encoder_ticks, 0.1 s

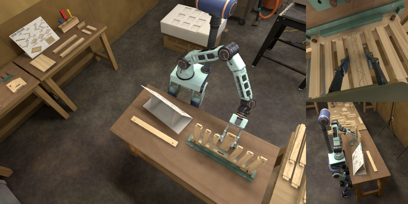R joints -82 47 -11 96 -69 49 132, 401 496 193, 82 -3 -58, 4 100 0, 55. Torso joints 364. Base. Camera 956 412 1353, -42 -37 -83, -53 84 -11
1110,2583,1920,3143,1261,2605,3548,55,364,0,0,2048

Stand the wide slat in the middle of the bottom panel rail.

1127,2591,1913,3133,1253,2589,3541,45,364,0,0,2048
